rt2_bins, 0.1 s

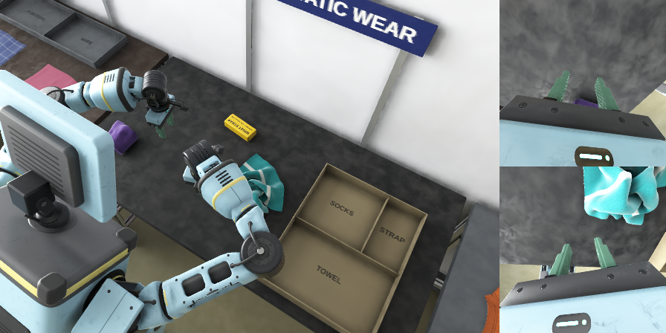R 478 -171 118, 2 -1 -100, 29 -96 2, 44. L 604 99 113, -1 0 -100, -98 -19 1, 49. Base. Camera 75 -578 1184, 44 28 -85, 54 -84 0

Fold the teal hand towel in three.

0 129 131 127 127 129 130 153 133 116 129 128 129 104 151 128 128 128
